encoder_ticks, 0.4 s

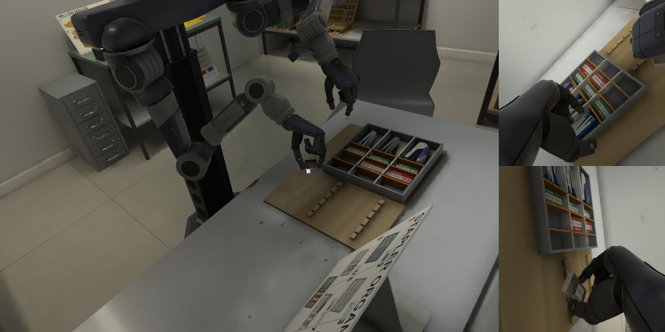R joints -21 20 -18 108 -18 -87 -15, 469 -23 836, 32 -38 -87, 77 64 0, 16, tips 15 25 125, 15 68 126, 7 43 67, -10 41 59, -22 41 54. L joints 60 93 -95 123 57 -64 63, 436 170 895, 1 0 -100, -98 17 -1, 26, tips 15 -19 124, 15 -75 125, 6 -44 74, -10 -41 66, -22 -39 59. Torso joints 492. Base. Camera 898 -582 1397, -61 50 -61, 71 68 -16
1810,2281,1838,3275,1849,1053,1877,16,15,25,125,15,68,126,7,43,67,-10,41,59,-22,41,54,2731,3111,966,3451,2702,1325,2760,26,15,-19,124,15,-75,125,6,-44,74,-10,-41,66,-22,-39,59,492,0,0,2048

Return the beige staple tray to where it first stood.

1808,2277,1835,3286,1844,1048,1878,2,16,32,123,16,61,125,7,43,67,-10,41,59,-21,40,54,2736,3113,970,3463,2700,1321,2767,26,15,-19,124,15,-75,125,6,-44,74,-10,-41,66,-22,-39,60,492,57,8,2044
